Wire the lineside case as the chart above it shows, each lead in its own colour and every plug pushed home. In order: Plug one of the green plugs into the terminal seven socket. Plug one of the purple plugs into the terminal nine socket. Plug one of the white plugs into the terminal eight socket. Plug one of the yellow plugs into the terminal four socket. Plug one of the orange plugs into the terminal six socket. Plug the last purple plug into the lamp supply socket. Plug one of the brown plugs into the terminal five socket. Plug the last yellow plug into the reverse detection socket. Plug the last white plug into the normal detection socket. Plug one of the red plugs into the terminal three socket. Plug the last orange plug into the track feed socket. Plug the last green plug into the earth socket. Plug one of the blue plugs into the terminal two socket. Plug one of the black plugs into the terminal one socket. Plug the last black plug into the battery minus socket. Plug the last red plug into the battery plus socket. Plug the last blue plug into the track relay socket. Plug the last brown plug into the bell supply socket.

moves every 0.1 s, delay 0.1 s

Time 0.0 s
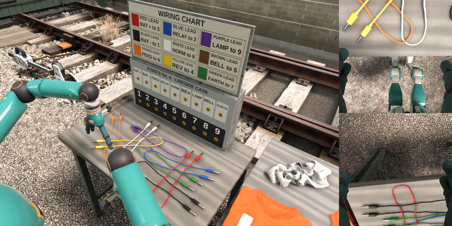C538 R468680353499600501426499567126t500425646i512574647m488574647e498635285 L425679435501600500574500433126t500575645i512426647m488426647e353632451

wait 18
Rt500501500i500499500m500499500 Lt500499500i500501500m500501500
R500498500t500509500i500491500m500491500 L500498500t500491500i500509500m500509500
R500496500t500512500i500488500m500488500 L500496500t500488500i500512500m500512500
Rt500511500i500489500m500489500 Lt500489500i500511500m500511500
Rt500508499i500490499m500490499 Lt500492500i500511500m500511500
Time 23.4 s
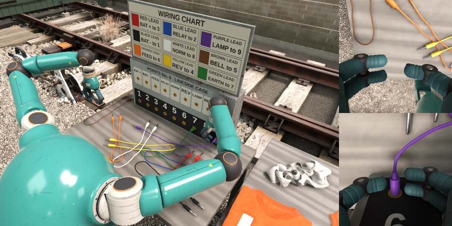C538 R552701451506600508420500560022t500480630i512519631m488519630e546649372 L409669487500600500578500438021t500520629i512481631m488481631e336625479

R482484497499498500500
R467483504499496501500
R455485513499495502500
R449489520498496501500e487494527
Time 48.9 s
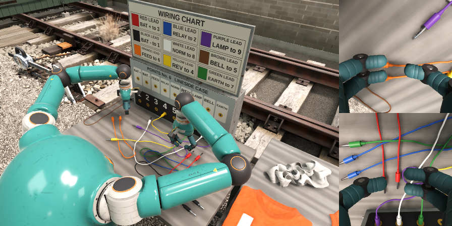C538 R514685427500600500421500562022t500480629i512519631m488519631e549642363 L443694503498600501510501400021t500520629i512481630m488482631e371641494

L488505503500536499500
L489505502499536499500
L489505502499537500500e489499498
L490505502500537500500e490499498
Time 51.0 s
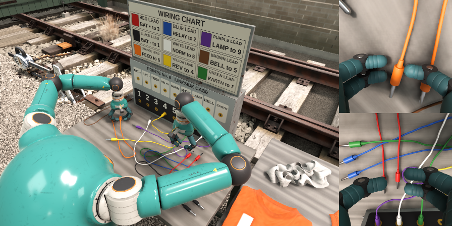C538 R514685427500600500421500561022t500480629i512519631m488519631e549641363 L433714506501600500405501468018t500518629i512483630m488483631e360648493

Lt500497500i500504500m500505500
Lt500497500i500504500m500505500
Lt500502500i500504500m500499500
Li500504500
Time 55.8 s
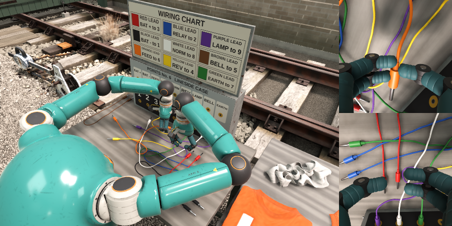C538 R514685427500600500421500562022t500480629i512519631m488519631e549641363 L497697470500600499512501599004t500512629i512494630m488488631e423643481

L517506499501464500500
L515506500500464500500
L514506502500464500500
L512506504500465500500t500479484i500519487m500521487
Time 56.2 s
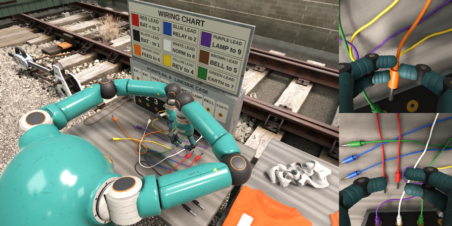C538 R514685427500600500421500562022t500480629i512519631m488519631e549641363 L504700470500600500457500590004t500512629i512494630m488488631e430644476

L510506505501471500500t500482487i500516490m500518490
L507505506501480500500t500482488i500515490m500517490
L504503503500489499500
L501501501
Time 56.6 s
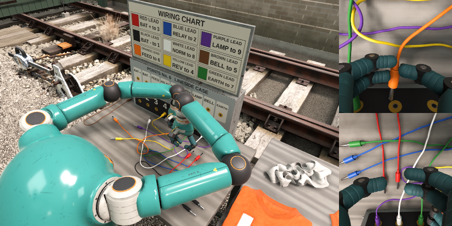C538 R514685427500600500421500561022t500480629i512519631m488519631e549641363 L509702472500600500423500564004t500512629i512494631m488487631e434645473

L500500500500500500500
hold
L500500500
L500500501500499500500
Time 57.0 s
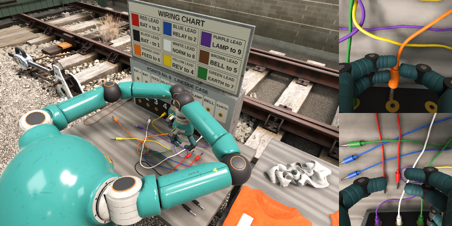C538 R514685427500600500421500561022t500480629i512519631m488519631e549641363 L509702472500600500421500561005t500512629i512494631m488488631e434646473

L502498502500495500500
L505496504500492500500
L507498506500494500500
L507502508
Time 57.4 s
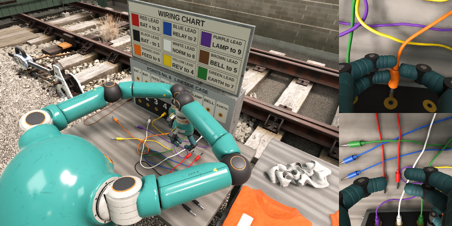C538 R514685427500600500421500562022t500480629i512519631m488519631e549641363 L510702473500600500417500556005t500512629i512494631m488488631e435645472

L507502509502500499500
L508499510503500498500
L509498512504500496500
L510499514506500495500t500480486i500516489m500518489
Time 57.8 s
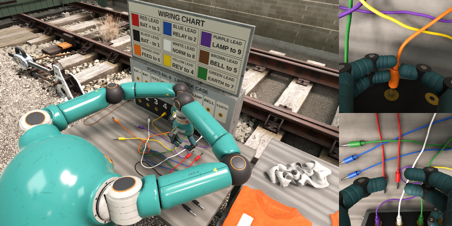C538 R514685427500600500421500562022t500480629i512519631m488519631e549641363 L513702476501600501416500555005t500512629i512494631m488488631e438645469

L510500513t500478484i500518488m500520488
L510500514502499498500t500476481i500520486m500521486
L508501510t500476480m500522485
hold
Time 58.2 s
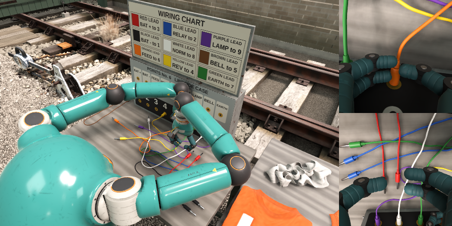C538 R514685427500600500421500561022t500480629i512519631m488519631e549641363 L516702480505600506416501555004t500513629i512494630m488488631e439645467

L503500505t500475480
L501500502
L499501500
L498501499499500500500
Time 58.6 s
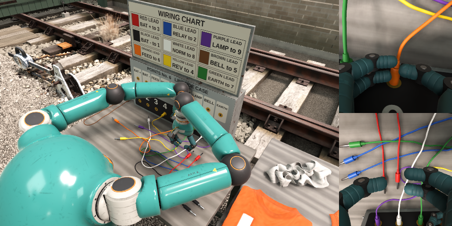C538 R514685427500600500421500561022t500480629i512519631m488519631e549641363 L516702480506600507416501555004t500512629i512494630m488488632e439645468

L499501498499500501500
hold
hold
Lm500523484
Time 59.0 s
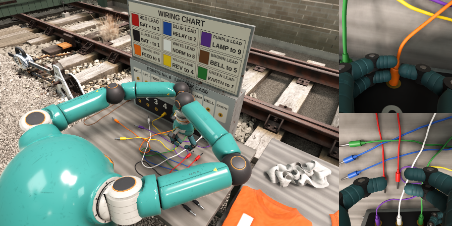C538 R514685427500600500421500562022t500480629i512519631m488519631e549641363 L516702480505600506416501555004t500512629i512494630m488488632e439645468

L499500498t500482486i500514490m500516489
Lt500496495i500499497m500504495
Lt500506500i500489500m500495498
Lt500508501i500487501m500493499
Lt500508501i500488501m500493500
Li500495501m500496501
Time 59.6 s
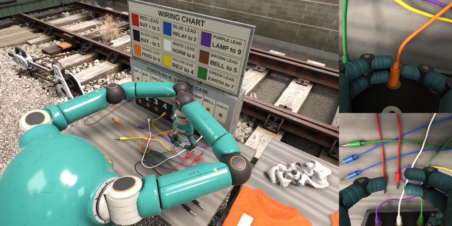C538 R514685427500600500421500561022t500480629i512519631m488519631e549641363 L516702480505600506416501555014t500516629i512486630m488485630e438645468

Lt500501500m500499500
hold
L499496499t500499500m500501500
R500500501500499500500 L497492498
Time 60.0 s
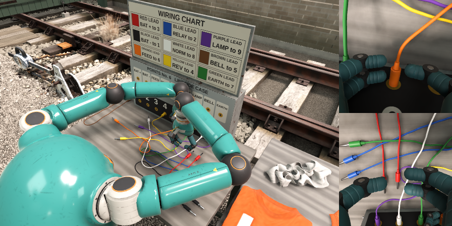C538 R514685427500600500421500562022t500480629i512519631m488519631e549641363 L516701480505600506416501555022t500520630i512481631m488481630e438644469

R498500503500492500500 L490487499
R494500507500484500500 L480485502499501501500
R486501517500476500500 L467484510
R478503527500470500500e489498531 L456486520499501501500
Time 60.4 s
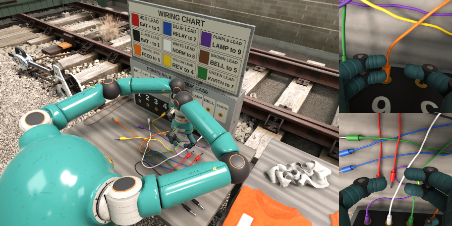C538 R512685430500600500412500547022t500480629i512519631m488519631e548642365 L510696480505600506417501555022t500520629i512481631m488482630e434642473

R471505535500469500500e484493538 L451489527498501501500
R468505539500471500500e479496543 L451492528498502501500e453493526
R467506541500473501500e475502545 L452495530
R467506542500474501500e471504544 L452497531499501501500
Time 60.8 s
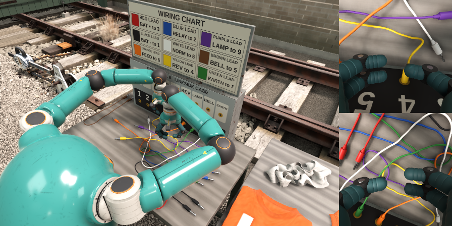C538 R499687445500600500400500503022t500480629i512519631m488519631e541641381 L488691492504600504418501557022t500520629i512481631m488482630e414639486

R466507542500475500500e468504541 L453499531499501502500
R465507543501475500500e464502540 L454498532499501501500
R466510542500475500500e461503537 L454502532499501501500
R467510541501475500500e458503535 L454502533499501501500
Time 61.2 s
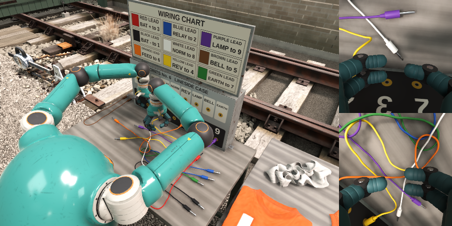C538 R484691464499600499406499465022t500480629i512519631m488519631e527642400 L467691506503600503419501558022t500520629i512481631m488482630e394638493

R467511540501474500500e456503530 L454502533
R469514538500472501500e453504527 L455504533499501501500
R472516536500470501500e452504523 L456505534
R476518531501469500500 L455508534499501501500
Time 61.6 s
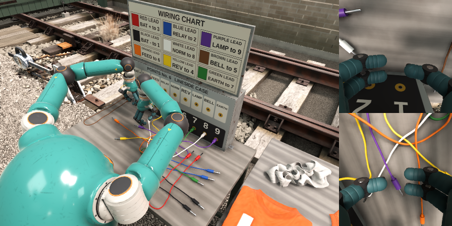C538 R470696482499600498429498430022t500480629i512519631m488519631e506643414 L447692521502600502420501560022t500520629i512481631m488482630e377638494

R484517519501474500500 L456511533
R492513510501480500500 L459513532500501501500
R498508504501489500500 L469516524500502502500
L481516515
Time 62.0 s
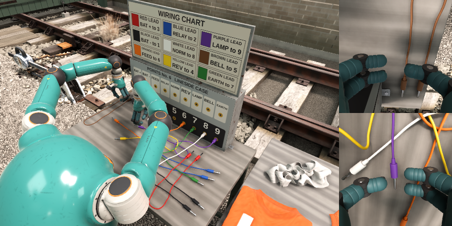C538 R463703489500600499458499409022t500480629i512519631m488519631e491646420 L427698536501600500421500561022t500520629i512481631m488482630e364640493

L491510507
R501500500 L497504502500500500500
hold
hold
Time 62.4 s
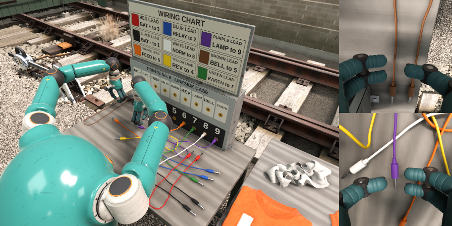C538 R464703489500600499459499409022t500480629i512519631m488519631e491647420 L424701538500600500421500562022t500520629i512481631m488482630e364641493

R501511501500501500500
R501521501499502500500
R500525501
R500524501500501501500
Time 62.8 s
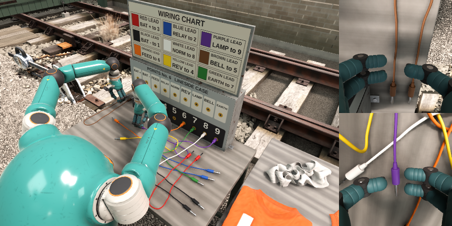C538 R464709489500600498457498410022t500480629i512519631m488519631e490649420 L424701537500600500421500562022t500520629i512481631m488482630e364641493

R500519501
R500513500t500504500i500496500m500496500
R500506500t500505500i500495500m500495500
Ri500495500m500495500
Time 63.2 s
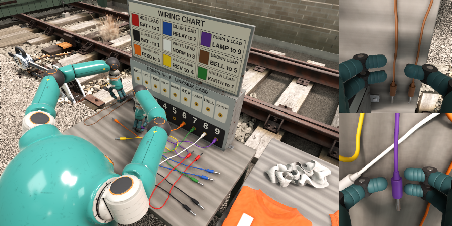C538 R464716490499600499456498410016t500483629i512516631m488516631e490654420 L424701537500600500421500562022t500520629i512481631m488482630e364641493

R500502500t500503501i500495500m500495500 L500500500
Rt500502501i500495500m500495500
Rt500498500i500495500m500500501
Rt500497500i500495500m500501500 L500500500
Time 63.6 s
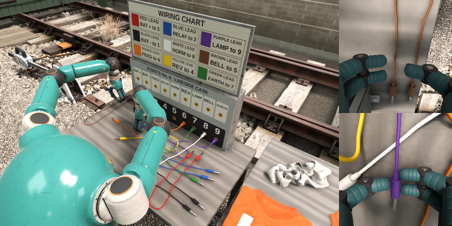C538 R464716490499600499456499410010t500486629i512512631m488513631e490654420 L424701537500600500421500562022t500520629i512481631m488482630e364641493

Rt500508495i500494496m500493496
Rt500518489i500488492m500485492
Rt500524482i500483488m500480487
Rt500523483i500482487m500480487
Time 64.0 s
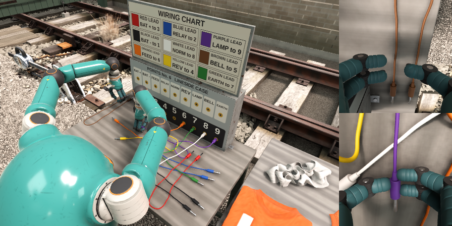C538 R464716490499600499456498410006t500487628i512509629m488511629e490654420 L424701537500600500421500562022t500520629i512481631m488482630e364641493

R500498500t500522484i500481488
R500494500500501500500m500479488
R501486499500505500500t500522484
R503478497500510499500
R508468493500518499500e516481496
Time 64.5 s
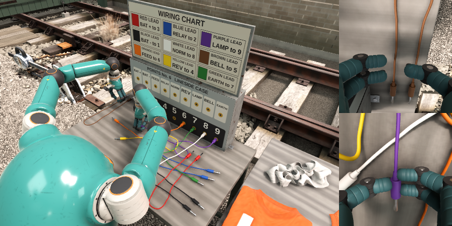C538 R464713489499600499453498412005t500488628i512509630m488511630e490653420 L424701537500600500421500562022t500520629i512481631m488482630e364641493

R513461489500524500500t500522483i500480487m500478486e524478493
R518460485500525500500e529480489
R522463481500524500500e531482487
R525465479500524500500
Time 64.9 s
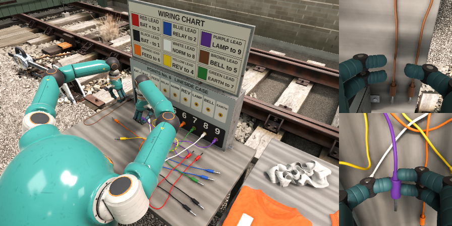C538 R471696484499600499425499434005t500488628i512509630m488511630e504642415 L424701537500600500421500562022t500520629i512481631m488482630e363641493

R528466478500524500500
R530469477499523500500
R531471477499523500500
R532473478500523500500e527480477
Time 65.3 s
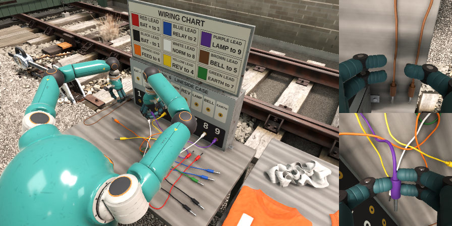C538 R482683475499600500408499461005t500488628i512509630m488511630e514638409 L424701537500600500421500562022t500520629i512481631m488482630e364641493

R534474478500523500500e525475475
R535476478499524500500e522482476
R536479480499525500500e519483476
R537483483499527500500e516479475
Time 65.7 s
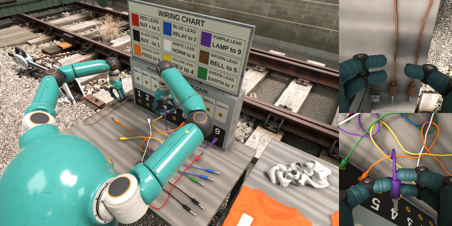C538 R497671465499600500400499496005t500488628i512509630m488511630e526629398 L424701537500600500421500562022t500520629i512481631m488482630e363641493

R537485486500528500500
R536492492499529499500
R533497499499529499500
R524502505500523500500
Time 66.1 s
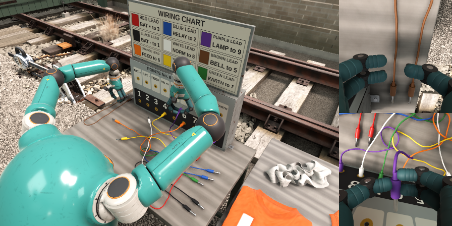C538 R515665460500600500410500544005t500488628i512509630m488511630e532623389 L424701537500600500421500562022t500520629i512481631m488482630e363641493

R516505508500516500500
R508505506500509499500
hold
hold
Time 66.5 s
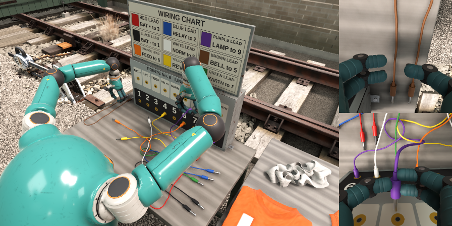C538 R521666462500600500422500562005t500488628i512509630m488511630e532624390 L424701537500600500421500562022t500520629i512481631m488482630e364641493

hold
R504499506500497500500
R509499512500495500500
R509501512500496500500
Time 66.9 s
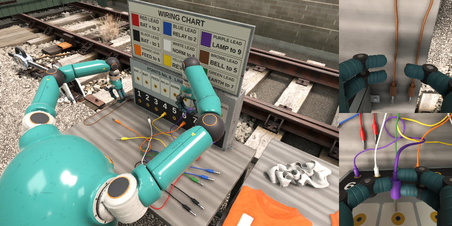C538 R522666464500600500420500560005t500488628i512509630m488511630e530624392 L424701537500600500421500562022t500520629i512481631m488482630e364641493

R507502509
R507501509502500498500
R508499510505500497500
R508499512506500496500
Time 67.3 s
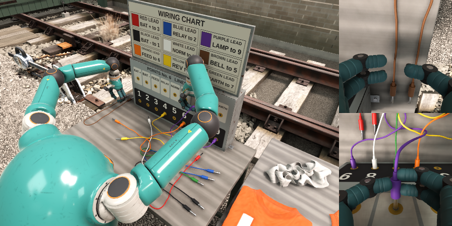C538 R526667468501600501419501558005t500488628i512509630m488511630e528625394 L424701537500600500421500562022t500520629i512481631m488482630e364641493

R510500513506500495500
R510500513505500496500
R510500512
R507499508
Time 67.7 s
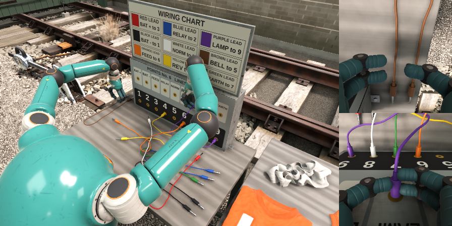C538 R529667472507599508418501558005t500488628i512509630m488511631e528625395 L424701537500600500421500562022t500520629i512481631m488482630e364641493

hold
R504500505
R502500502e501494498
R501500500e501494498
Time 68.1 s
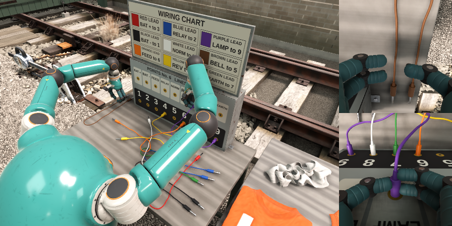C538 R529667472507599509418501558005t500488628i512509630m488511631e528625395 L424701537500600500421500562022t500520629i512481631m488482630e364641493

R500499500499500501500e499498500
R500499500e499501501
hold
R500499500 L500498500500500500500
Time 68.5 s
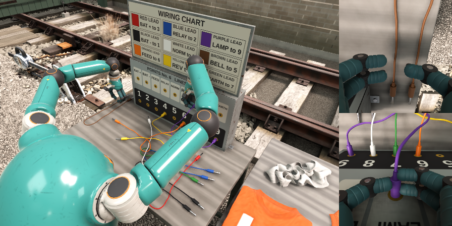C538 R529667472507599508418501558005t500488628i512509630m488511631e528624394 L424701537500600500421500562022t500520629i512481631m488482630e364641493

L500500500
hold
Rt500523483m500478485 L500503500t500496500i500504500m500504500
Rt500517488i500486491m500484489 L500516500499500500500t500498499i500502499m500501499
